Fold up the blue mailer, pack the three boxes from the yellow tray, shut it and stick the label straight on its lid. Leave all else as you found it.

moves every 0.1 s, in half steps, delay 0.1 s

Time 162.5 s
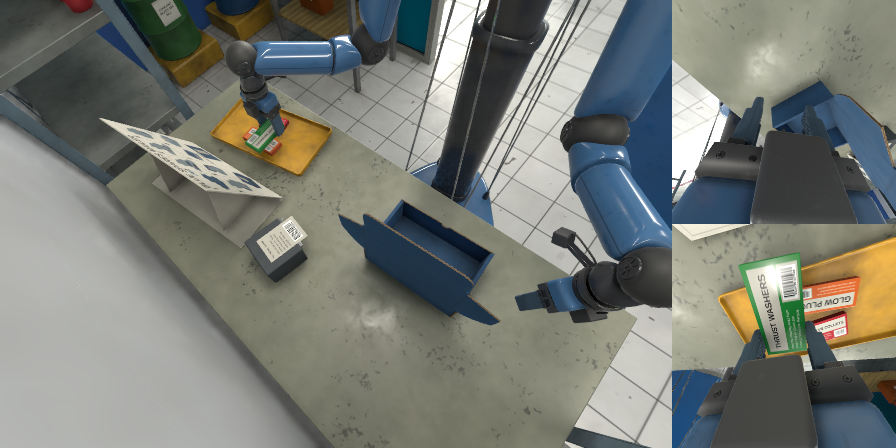C563 R431678417500600500420500560057e504636441 L574666284481598508403483483056e604632353

R582500423499502498500
R581500424
R581500424
R581500424
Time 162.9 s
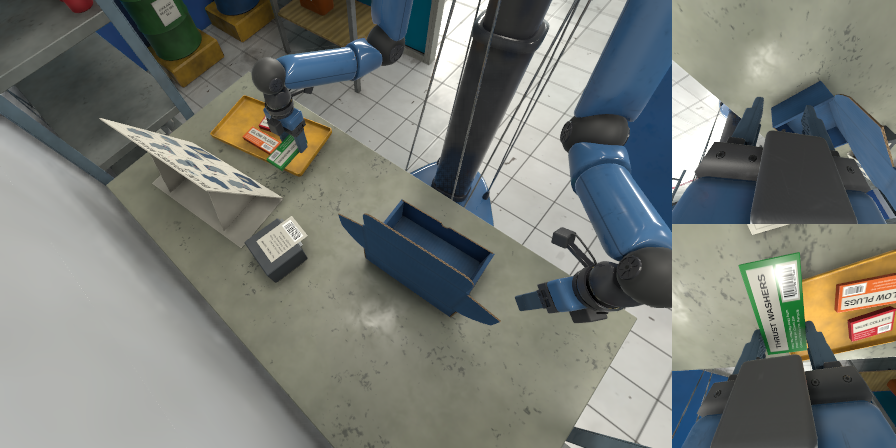C563 R449678400500600500421500561057e514638441 L574666284481598508403483483056e604632353

R581502424
R582502423498502501500
R581500421
R580500422
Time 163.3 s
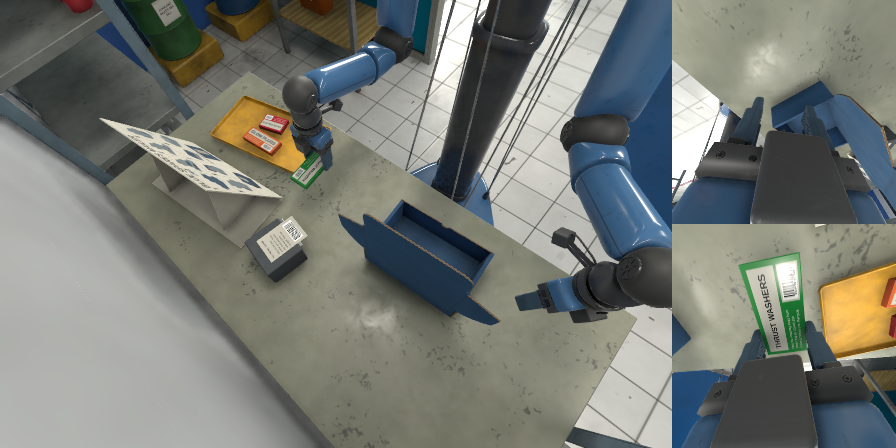C563 R467678383499600500421499562057e519638442 L574666284481598508403483483056e604632353

R581500424
R581500424499502498500
R581500421
R581500421
